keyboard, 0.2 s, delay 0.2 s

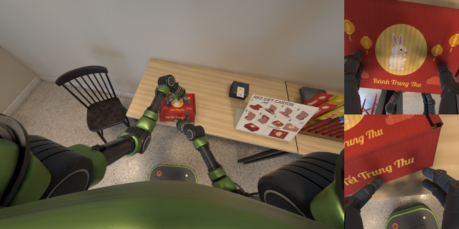R 85 852 370, 14 82 56, 96 1 -27, 69, tips 0 -42 145, 12 44 147, -12 44 147. L 39 800 489, 0 100 1, 100 0 1, 126, tips 0 75 146, 12 -75 147, -12 -74 147. Base. Camera 1694, 0 89 45, 100 0 0

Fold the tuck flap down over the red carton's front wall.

R> f3 w8 z8 thumb 0 -1 0
